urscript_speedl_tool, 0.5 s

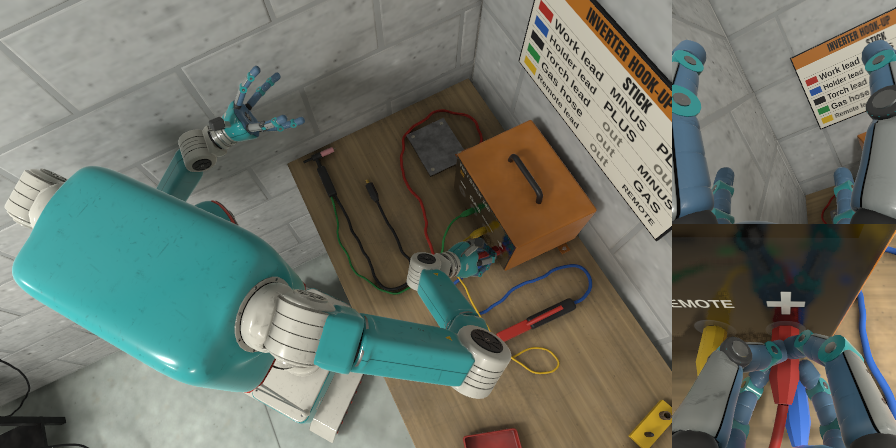R 172 1216 381, 75 56 35, -7 60 -80, 11, tips 0 -3 120, 7 0 120, 0 21 122, -20 0 122. L -253 811 597, 90 -30 31, 21 -31 -93, 126, tips 0 73 123, 73 0 123, 0 -73 123, -73 0 123. Base. Camera 1291, -16 92 36, 99 17 0

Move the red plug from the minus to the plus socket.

speedl(in_tool([-0.006, 0.007, -0.021, 0.00, 0.00, 0.00]), a=5) # right
rq_move(157) # right
set_thumb([0.000, -0.058, 0.018]) # right
set_index([0.069, 0.000, 0.027]) # right
set_middle([0.000, 0.060, 0.026]) # right
set_ring([-0.063, 0.000, 0.027]) # right
speedl(in_tool([0.000, -0.001, 0.001, 0.00, 0.00, 0.00]), a=5) # left
rq_move(0) # left
set_thumb([0.000, 0.000, 0.000]) # left
set_index([0.000, 0.000, 0.000]) # left
set_middle([0.000, 0.000, 0.000]) # left
set_ring([0.000, 0.000, 0.000]) # left
set_base([0.000, 0.000, 0.000])
